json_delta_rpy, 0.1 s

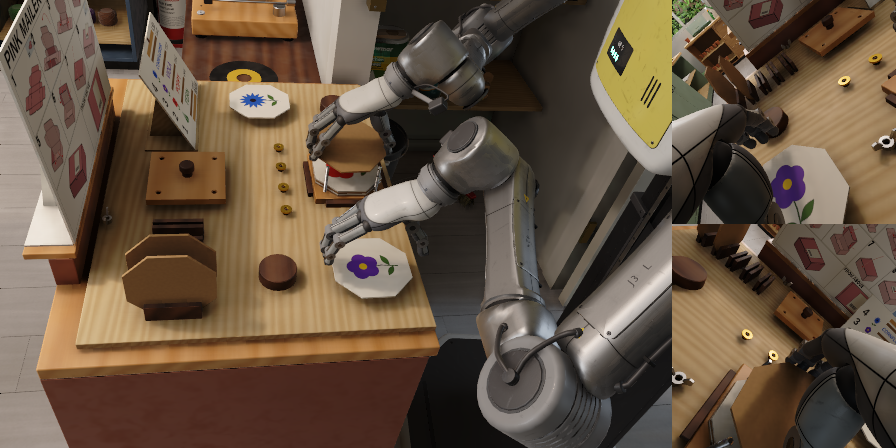R 459 -164 90, 2 -8 -100, 99 12 1, 104, tips 8 -17 128, 25 120 131, 7 119 132, -11 119 128. L 428 50 67, 0 0 -100, -99 -12 0, 104, tips 7 25 126, 25 -128 125, 7 -127 126, -11 -129 122. Base. Camera 581 695 735, -10 -72 -69, -99 2 11

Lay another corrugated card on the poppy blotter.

{"right": {"rotation": {"roll": 0.4, "pitch": -0.3, "yaw": 0.0}}, "left": {"position": {"x": 0.2, "y": 0.1, "z": -1.9}}}
